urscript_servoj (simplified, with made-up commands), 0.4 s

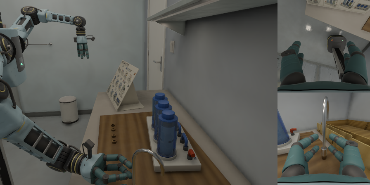R joints 10 82 -73 100 -41 -82 -122, 389 -593 89, 72 -69 -2, -69 -72 -1, 25, tips 18 -20 132, 19 21 131, -19 21 131, -19 -20 132. L joints -23 130 27 103 -55 80 -63, 447 319 325, 0 0 -100, 0 -100 0, 112, tips 19 66 131, 19 -66 131, -19 -66 131, -19 66 131. Torso joints 751. Base. Camera 247 -970 470, 42 85 -32, 90 -44 0
right: servoj([0.1748, 1.4373, -1.2664, 1.7499, -0.7238, -1.4379, -2.1250])
right: rq_move(198)
right: set_thumb([0.018, -0.020, 0.132])
right: set_index([0.019, 0.021, 0.131])
right: set_middle([-0.019, 0.021, 0.131])
right: set_ring([-0.019, -0.020, 0.132])
left: servoj([-0.4020, 2.2698, 0.4645, 1.7962, -0.9549, 1.4036, -1.0935])
left: rq_move(0)
left: set_thumb([0.019, 0.066, 0.131])
left: set_index([0.019, -0.066, 0.131])
left: set_middle([-0.019, -0.066, 0.131])
left: set_ring([-0.019, 0.066, 0.131])
set_torso([0.751])
set_base([0.000, 0.000, 0.0000])

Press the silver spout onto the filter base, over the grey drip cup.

right: servoj([0.1963, 1.4310, -1.2492, 1.6942, -0.7182, -1.3677, -2.1187])
right: set_ring([-0.019, -0.021, 0.131])
left: servoj([-0.4012, 2.2692, 0.4642, 1.7970, -0.9552, 1.4039, -1.0933])
